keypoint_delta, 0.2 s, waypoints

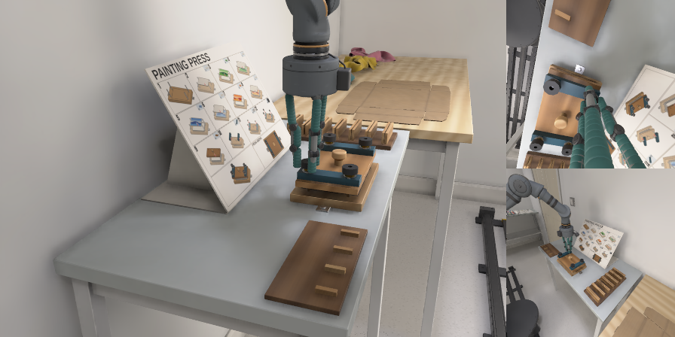R 99 336 863, 0 100 0, -73 0 -68, 27. Base. Camera 416, -1 37 93, 100 2 0

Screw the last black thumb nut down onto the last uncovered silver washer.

R501500500478500482520500516 B500500500
